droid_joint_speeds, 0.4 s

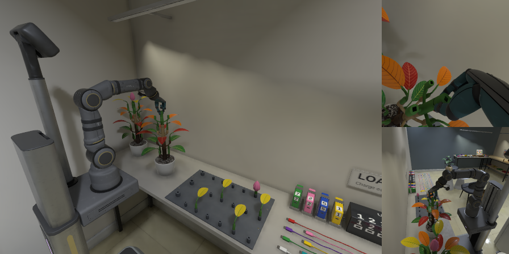R joints 4 -8 7 98 -4 53 8, 476 24 426, 1 0 -100, 100 -7 1, 5, tips 12 27 104, 13 50 105, 5 38 52. Torso joints 581. Base. Camera -262 -802 715, 74 59 -34, 62 -78 -2

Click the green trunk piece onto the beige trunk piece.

[-0.01, -0.01, -0.02, 0.04, 0.04, -0.04, -0.07, 1.00, 0.000, 0.000, 0.000, 0.000, 0.000, 0.000, 0.000, 0.000, 0.000, 0.000, 0.000, 0.000, 0.000]
